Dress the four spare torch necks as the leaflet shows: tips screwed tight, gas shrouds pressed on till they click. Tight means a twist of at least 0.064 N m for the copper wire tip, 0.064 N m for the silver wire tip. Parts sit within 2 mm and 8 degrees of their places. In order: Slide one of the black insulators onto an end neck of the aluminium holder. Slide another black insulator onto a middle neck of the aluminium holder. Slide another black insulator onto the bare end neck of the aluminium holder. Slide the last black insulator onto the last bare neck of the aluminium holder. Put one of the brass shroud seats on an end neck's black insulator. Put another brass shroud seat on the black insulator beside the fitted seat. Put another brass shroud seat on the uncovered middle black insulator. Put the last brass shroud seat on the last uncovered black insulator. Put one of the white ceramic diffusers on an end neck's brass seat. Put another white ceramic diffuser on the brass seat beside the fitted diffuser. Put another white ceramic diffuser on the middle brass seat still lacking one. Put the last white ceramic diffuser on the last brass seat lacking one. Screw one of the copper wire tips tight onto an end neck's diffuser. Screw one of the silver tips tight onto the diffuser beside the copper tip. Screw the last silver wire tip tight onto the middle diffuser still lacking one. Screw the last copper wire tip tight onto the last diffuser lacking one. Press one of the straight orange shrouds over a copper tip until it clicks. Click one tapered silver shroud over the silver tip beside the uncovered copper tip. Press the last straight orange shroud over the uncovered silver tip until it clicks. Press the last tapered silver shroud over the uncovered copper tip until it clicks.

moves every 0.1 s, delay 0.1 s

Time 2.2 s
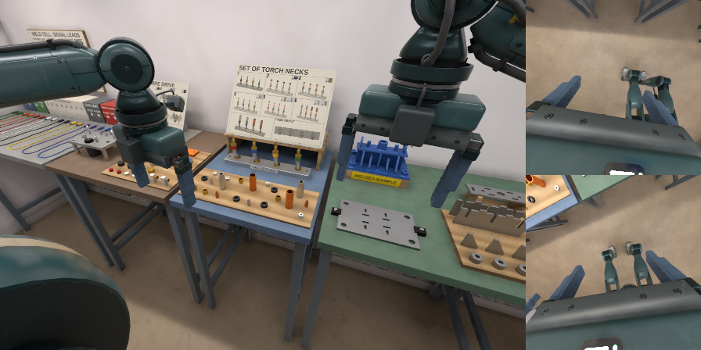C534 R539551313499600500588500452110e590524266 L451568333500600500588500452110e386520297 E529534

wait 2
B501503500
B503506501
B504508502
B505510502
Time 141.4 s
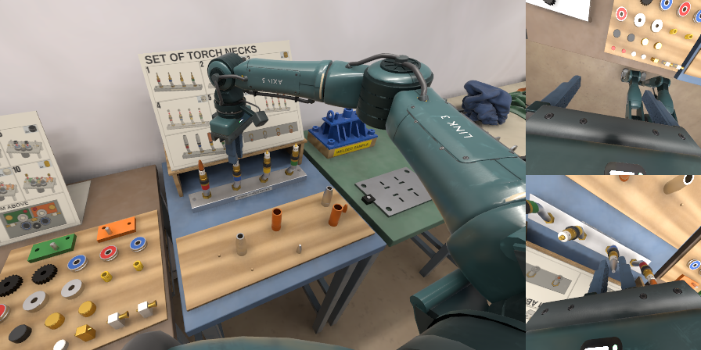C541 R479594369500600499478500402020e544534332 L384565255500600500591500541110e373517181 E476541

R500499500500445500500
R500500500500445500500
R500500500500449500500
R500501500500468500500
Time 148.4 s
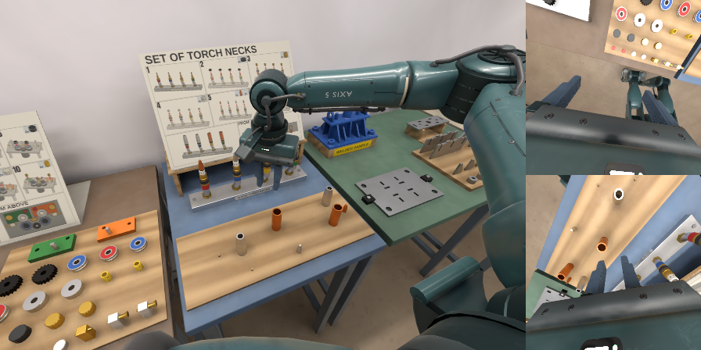C541 R502597342500600500401500511028e575532327 L384565255500600500591500541110e373517181 E476541

R520522476499451500500e521508492
R521524476499451500500e521508491
R522526475500451500500e521509490
R521526475500453500500
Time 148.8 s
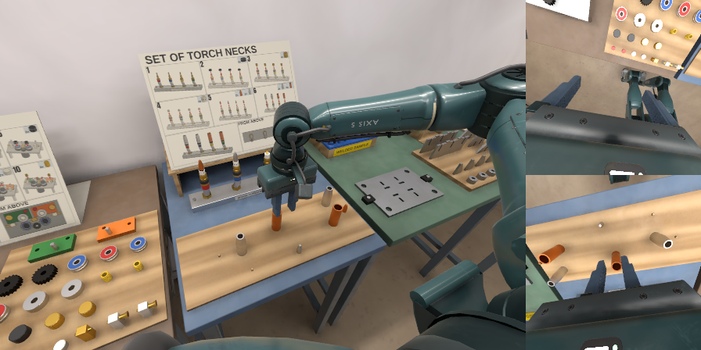C541 R511607331500600499420499440028e584535323 L384565255500600500591500541110e373517181 E476541

R520525477500458500500
R516522482500470500500
R511518488500485500500
R506511493
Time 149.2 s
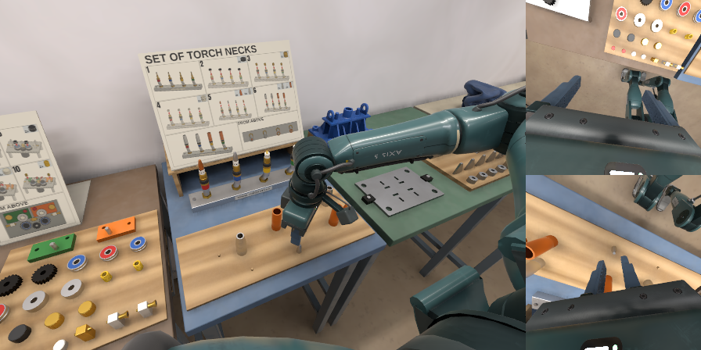C541 R518616323499600500454500411028e590540319 L384565255500600500591500541110e373517181 E476541

hold
R500501500
hold
hold
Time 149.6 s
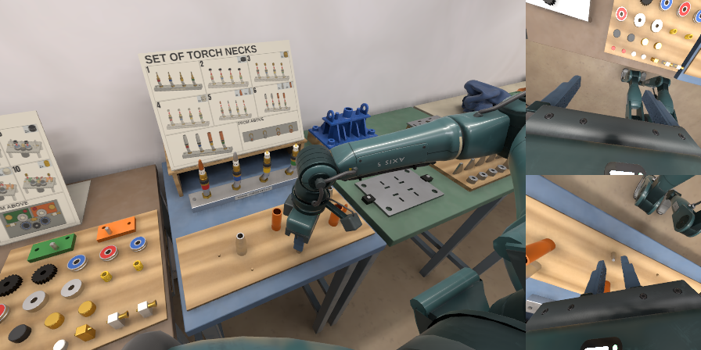C541 R519617322499600500454499411028e591540319 L384565255500600500591500541110e373517181 E476541

hold
hold
hold
R500501500
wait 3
R500511500
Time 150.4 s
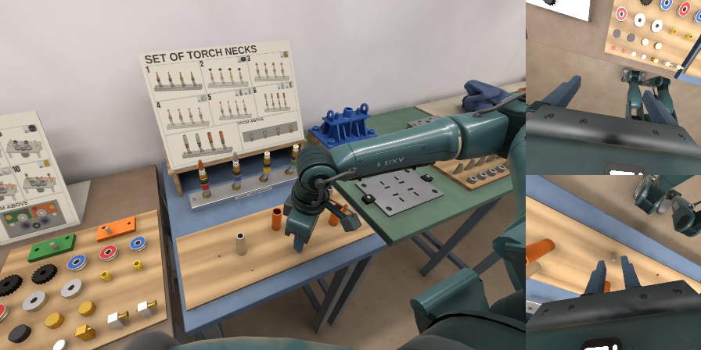C541 R519618322499600500454499411028e590540319 L384565255500600500591500541110e373517181 E476541

R500522500500499500500
R500522500
R500515500
R500507500
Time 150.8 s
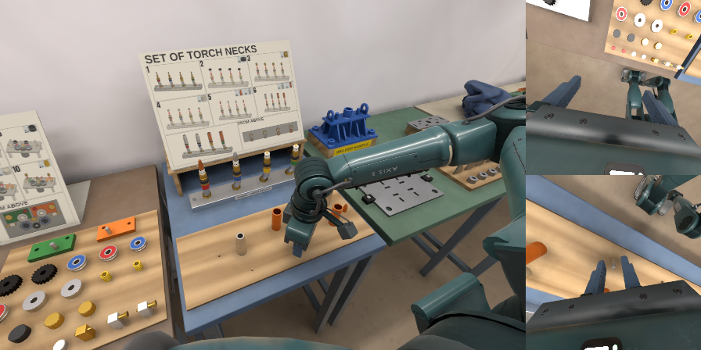C541 R519625322500600499455499411028e589544320 L384565255500600500591500541110e373517181 E476541

R500502500
hold
R500500500500500500472
R500500500
hold
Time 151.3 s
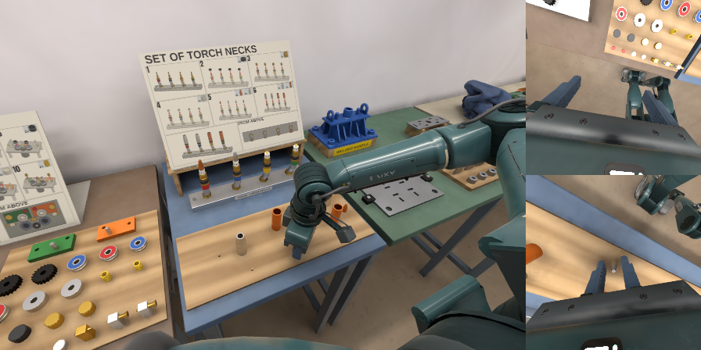C541 R519626322499600499455499411026e589544320 L384565255500600500591500541110e373517181 E476541

hold
hold
hold
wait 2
R500493500
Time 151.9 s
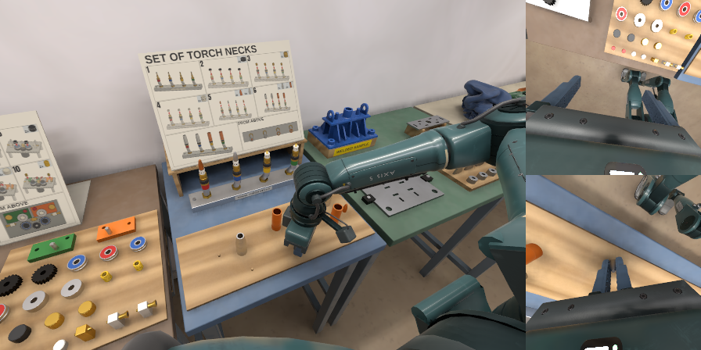C541 R519626322499600499455499411011e589544320 L384565255500600500591500541110e373517181 E476541

R499485502e501490500
R496476510500495500500
R493470518499487500500
R491470526499471500500
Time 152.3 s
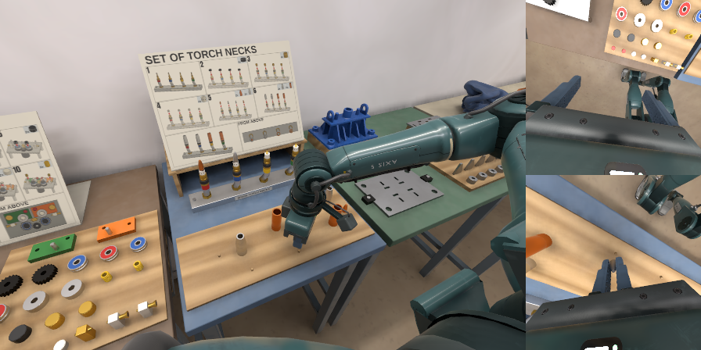C541 R517617326499600499463499407011e589539320 L384565255500600500591500541110e373517181 E476541

R490474530500457500500
R489478531501450500500
R489480531501448500500e486490507
R490482530500448500500e485490507
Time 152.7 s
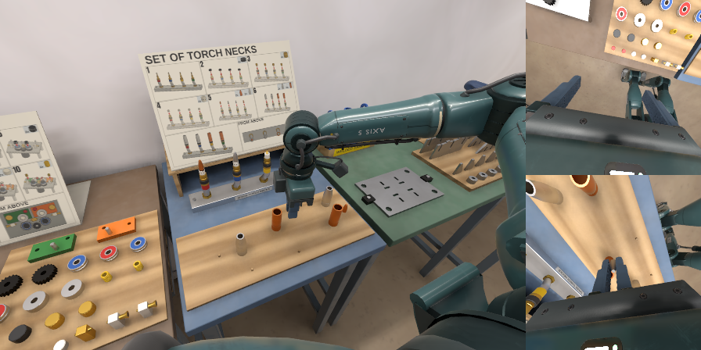C541 R513607340500600499533500405011e584535323 L384565255500600500591500541110e373517181 E476541

R490483529500449500500
R490484529500449500500
R491485529501448500500
R490485529501448500500
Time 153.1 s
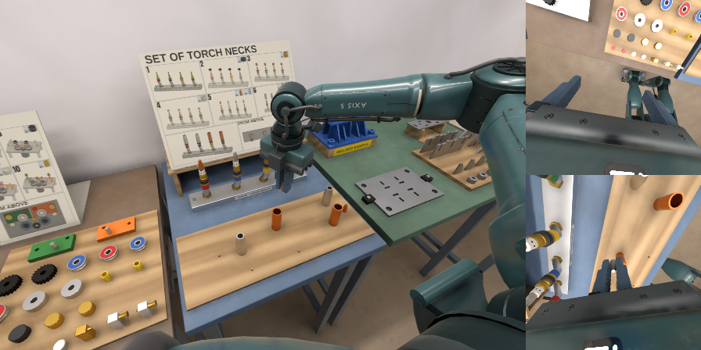C541 R508600353500600499589500455011e577533326 L384565255500600500591500541110e373517181 E476541

R490485530500448500500e481496507
R489486532500448500500e478494507
R488485533501449500500
R489486532501453500500
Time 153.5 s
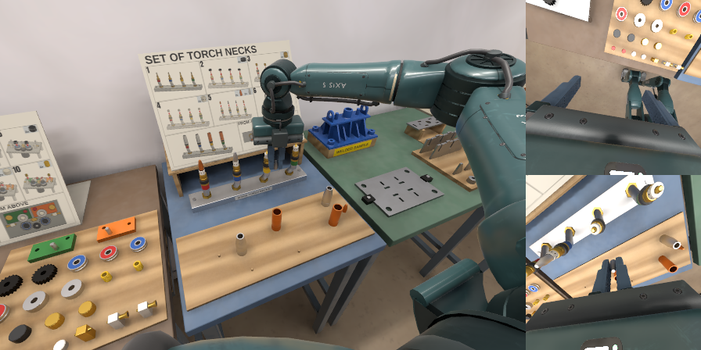C541 R504594367500600499595500531011e568531329 L384565255500600500591500541110e373517181 E476541

R490488530501460500500
R492493524501475500500
R494497517500489500500
R497499509
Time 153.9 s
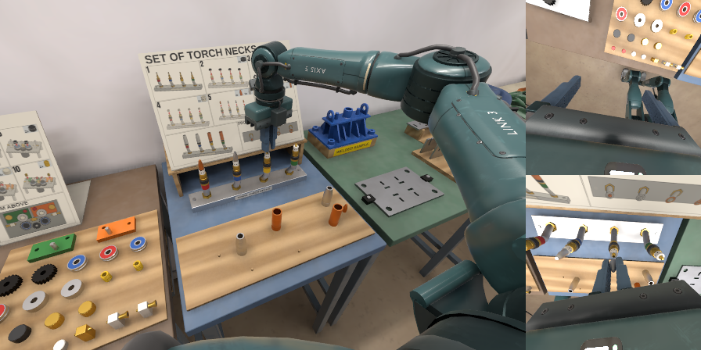C541 R500590377500600499576501565011e558532331 L384565255500600500591500541110e373517181 E476541

hold
R500500500501500500500
hold
hold
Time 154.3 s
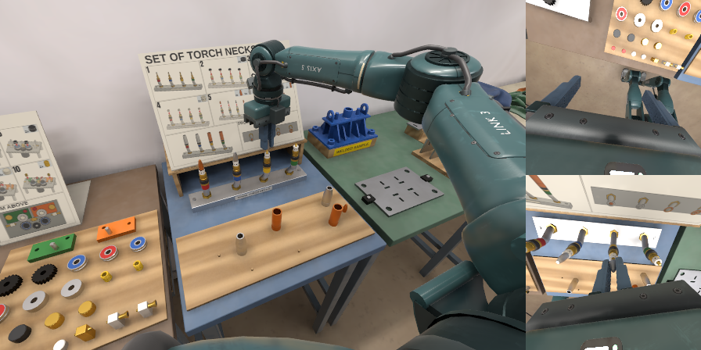C541 R500590378500600500575500566011e558532331 L384565255500600500591500541110e373517181 E476541

R500503500
R500505499
R500506499
R500505500
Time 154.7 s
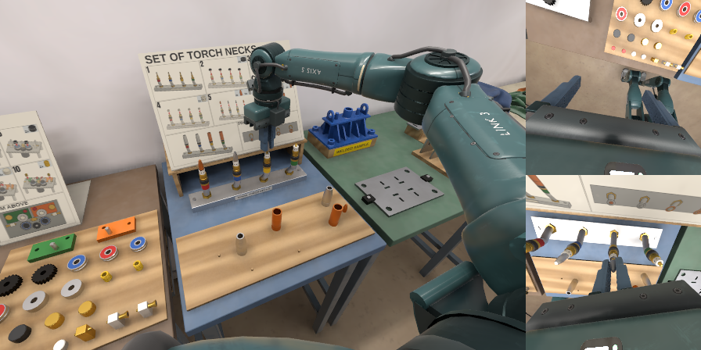C541 R500592378500600500575500566011e558532331 L384565255500600500591500541110e373517181 E476541

R500504500
R500503500500504500500
R500502501500523500500
R500501501500543500500
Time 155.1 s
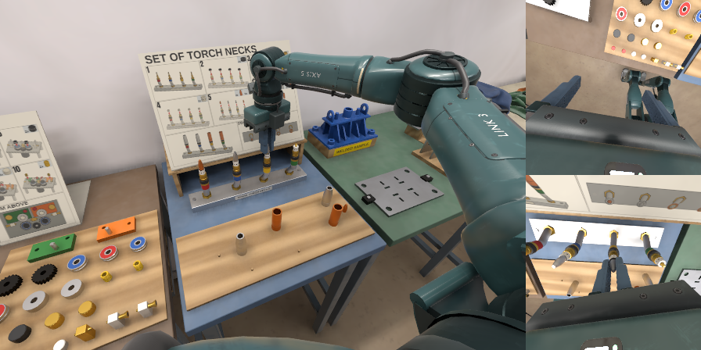C541 R500593378500600499584500554011e558533331 L384565255500600500591500541110e373517181 E476541

R500501501500553500500e499497500
R501501501500555500500
R501500501500555500500
R501500500500555500500
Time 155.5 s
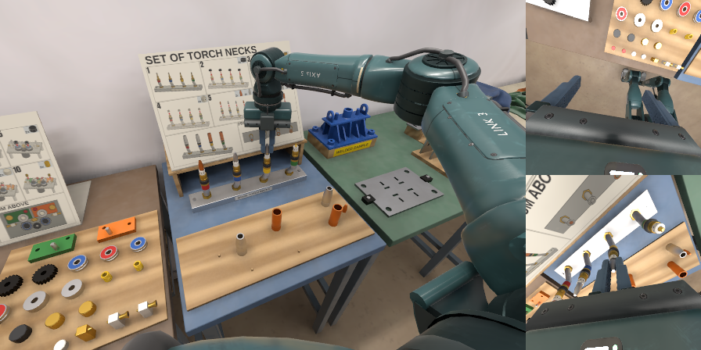C541 R500594378500600499597500476011e558532331 L384565255500600500591500541110e373517181 E476541

R501500500500555500500e499495500
R500500500500555500500
R500500500500555500500
R500500500500556500500
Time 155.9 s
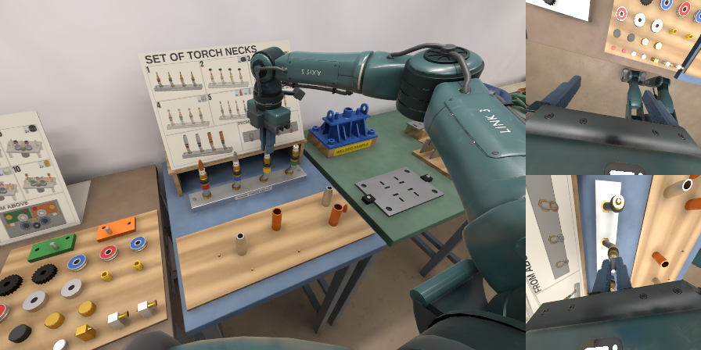C541 R500593378500600499548499412011e558530331 L384565255500600500591500541110e373517181 E476541

R500500500500555500500
R500500500500555500500
R500500500500555500500
R500500500500555500500e499494499
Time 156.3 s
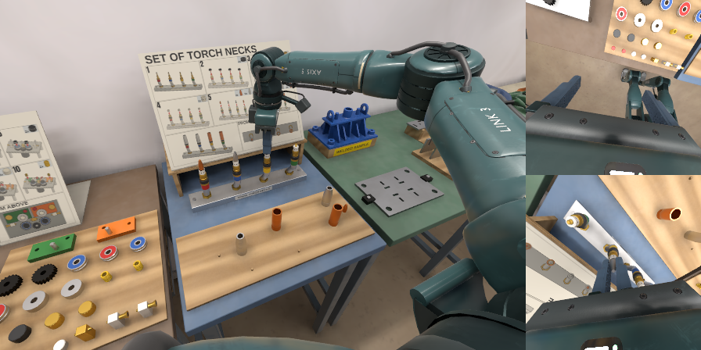C541 R500593378500600499467499406011e558530331 L384565255500600500591500541110e373517181 E476541

R500500500500555500500
R500500500500555500500
R500500500500555500500
R500500500500556500500
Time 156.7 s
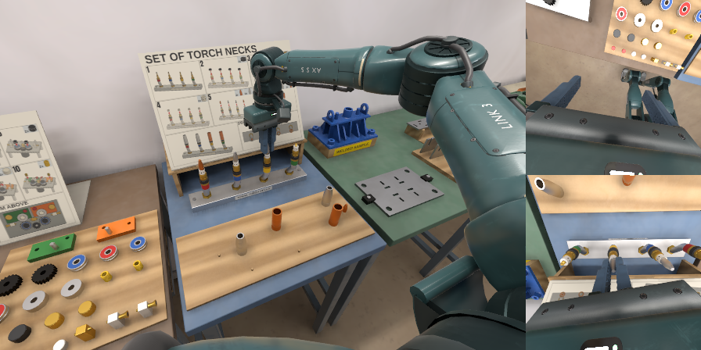C541 R500593377500600499408500461011e557528331 L384565255500600500591500541110e373517181 E476541

R500500501500556500500
R499500501500555500500e498495499
R499500501501555500500
R499500501501555500500
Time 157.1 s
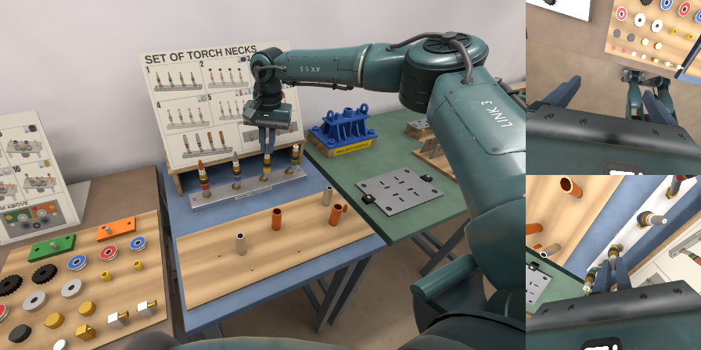C541 R500594377500600499409501542011e556526331 L384565255499600500591500541110e373517181 E476541

R500500501500555501500
R500500501500555501500
R500500502500555500500e496493499
R500500502500555500500
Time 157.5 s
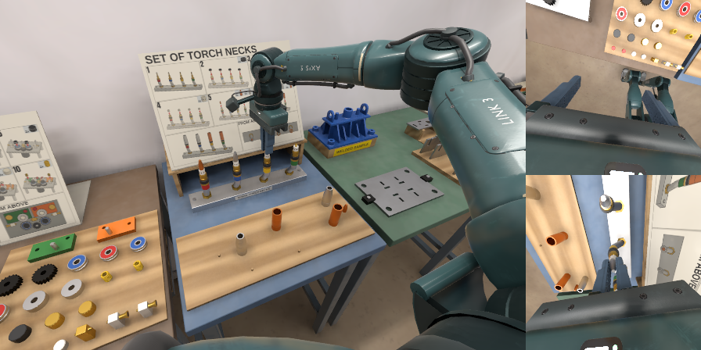C541 R500594377500600499470501595011e556524330 L384565255500600500591500541110e373517181 E476541

R500500502501555500500
R500500502501551500500
R500500502501532500500
R500500502500512500500
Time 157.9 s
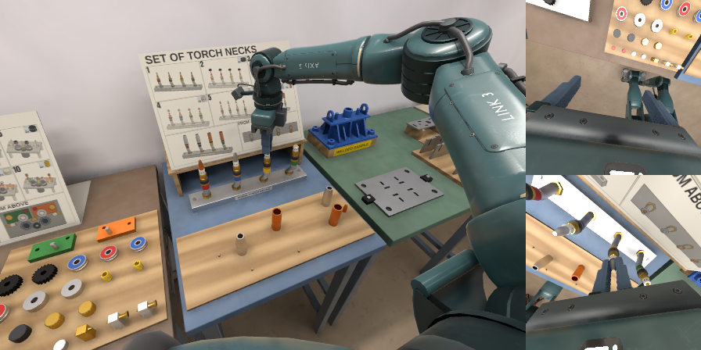C541 R500594378500600499537501593011e555523330 L384565255500600500591500541110e373517181 E476541

hold
hold
R500500501501475500514
R501500500501450500509
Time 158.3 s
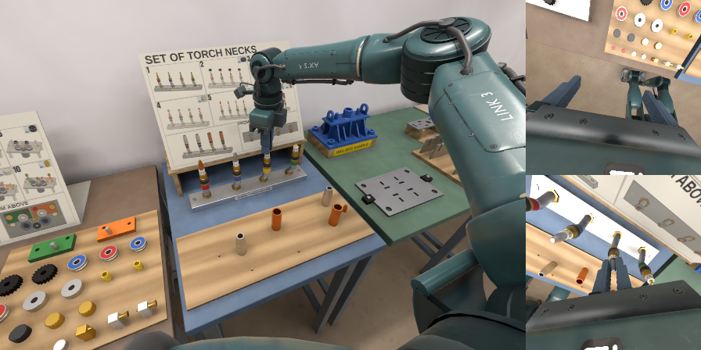C541 R500594378500600500526500597017e555523330 L384565255500600500591500541110e373517181 E476541

R500501499500441500500
R500500499500440500500
R500500499500441500500e501503501
R500500500500441500500
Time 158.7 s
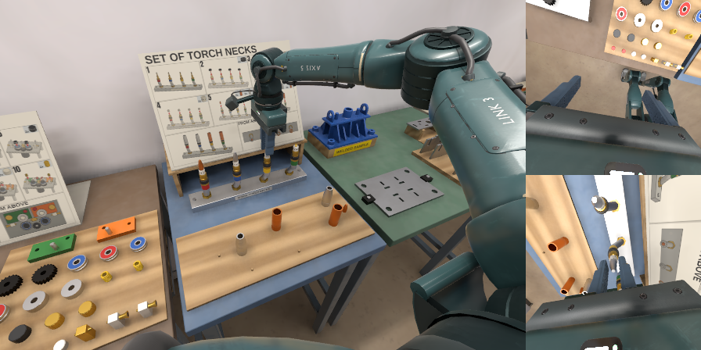C541 R500594377500600499441500581020e557525330 L384565255500600500591500541110e373517181 E476541

R500500500500441500500
R500501500500441500500
R500501500500441500500
R500500500500441500500
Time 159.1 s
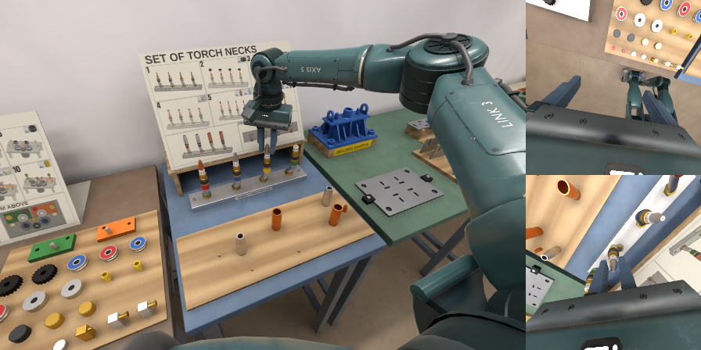C541 R500594377500600499401500516020e557527331 L384565255500600500591500541110e373517181 E476541

R500500500501440500500e501501500
R500500500501441500500
R500500500500441500500
R501500500500441500500
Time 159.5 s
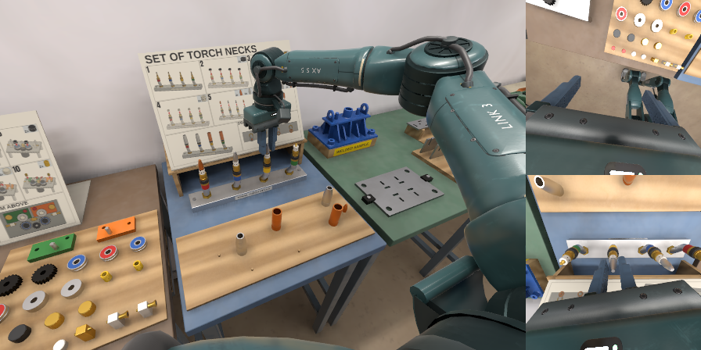C541 R500594377500600499434499425020e557529331 L384565255500600500591500541110e373517181 E476541

R501500500500441500500
R500500499500441500500
R499500500500441500500e498501501
R500500500500441500500
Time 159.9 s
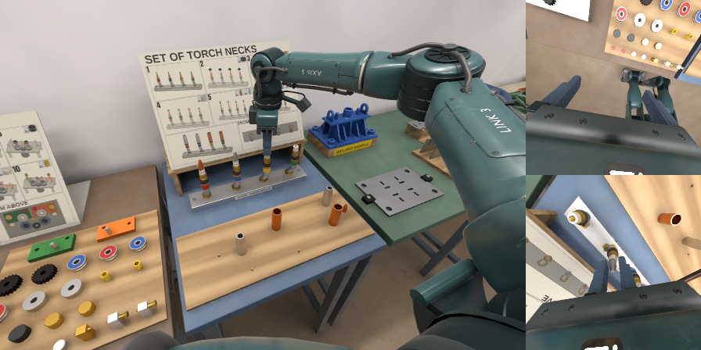C541 R500594377500600499517499401020e558530331 L384565255500600500591500541110e373517181 E476541

R500500500500441500500
R501501500500441500500
R500500500500440500500
R500500500500444500480
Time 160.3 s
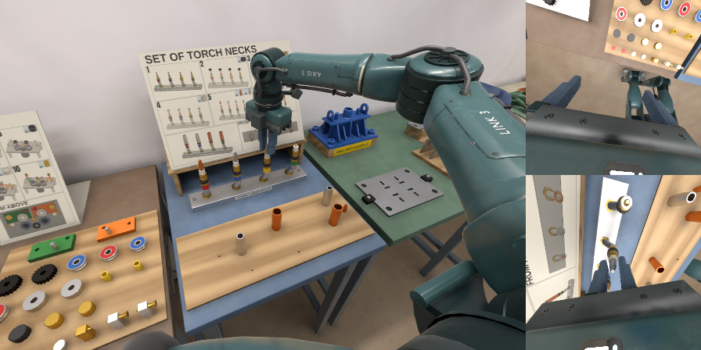C541 R500594377500600499588500452020e558532331 L384565255500600500591500541110e373517181 E476541

R500500500500466500500
R500500500500488500500
hold
R500500500500504500500
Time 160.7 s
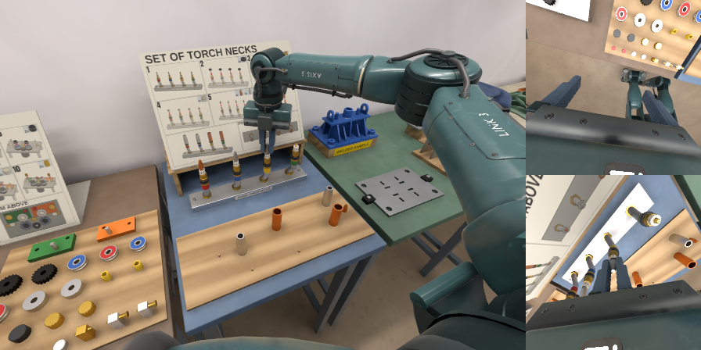C541 R500594377500600499598500481011e558533331 L384565255500600500591500541110e373517181 E476541

R500500500500526500500e498494500
R500500500500548500500
R500500500500557500500
R501500500500559500500
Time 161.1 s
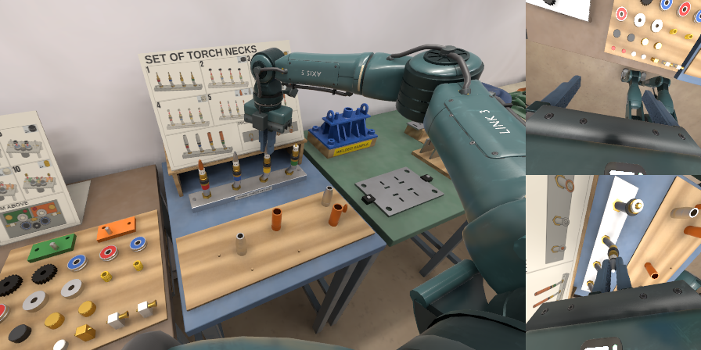C541 R500594378500600499571500429011e558531331 L384565255500600500591500541110e373517181 E476541

R501500499500559500500
R501500499499559500500
R500500499499559500500
R500500499500559500500e498494500
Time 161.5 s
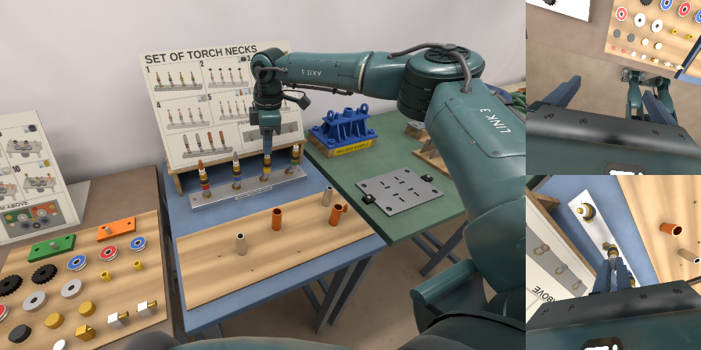C541 R500594377500600499489499401011e558530331 L384565255500600500591500541110e374517181 E476541

R500500499500559500500
R501500499499559500500
R500500499499559500500
R500500499500559500500
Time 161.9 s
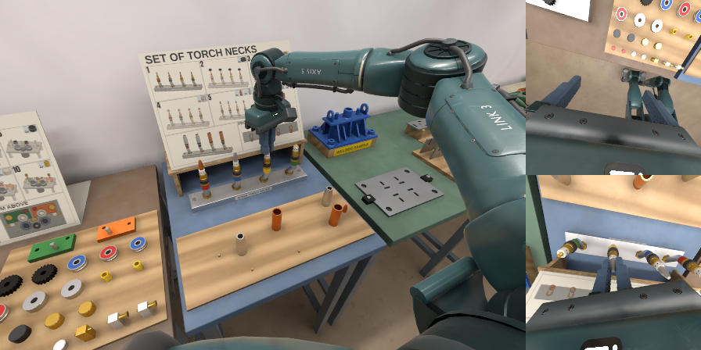C541 R500594378500600499416500446011e557529331 L384565255500600500591500541110e373517181 E476541

R500500499500559500500
R500500499499560500500
R500500499500560500500e498493499
R500499500500559500500
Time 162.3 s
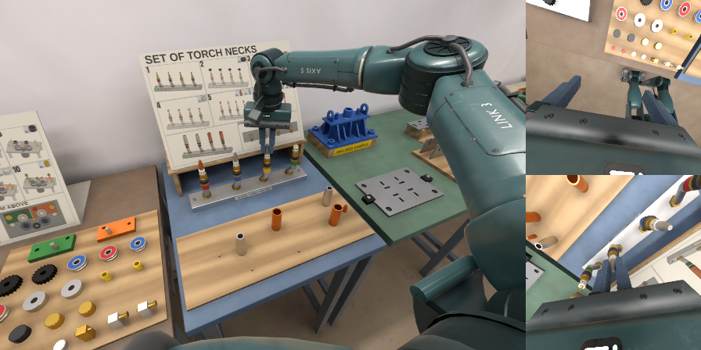C541 R500594377500600500405500532011e557527331 L384565255500600500591500541110e373517181 E476541

R500499500500559500500
R500499500500559500500
R500499500500559501500
R500499500500559500500
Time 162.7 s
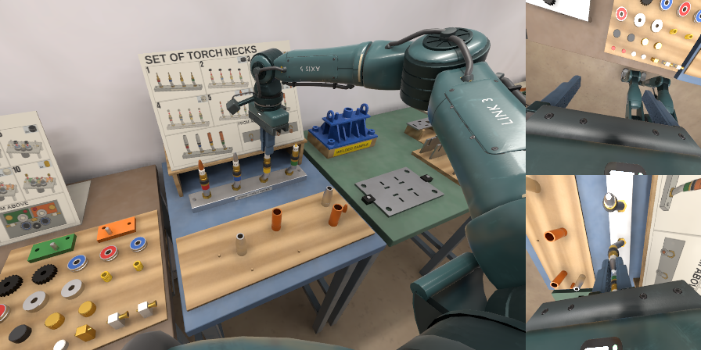C541 R500594377500600499465501594011e556525330 L384565255500600500591500541110e373517181 E476541

R500499500500559500500e497492498
R500499500500555500500
R500499500500535500500
hold
